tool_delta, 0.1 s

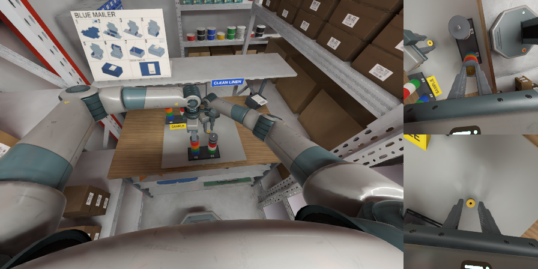R 47 751 582, 0 100 0, 88 0 47, 40. L -40 587 411, 0 100 0, 0 0 -100, 22. Base. Head -5 54. Camera 797, 0 81 58, 100 0 0

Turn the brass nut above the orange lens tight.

R500500500 L501501499500500570492 B500500500
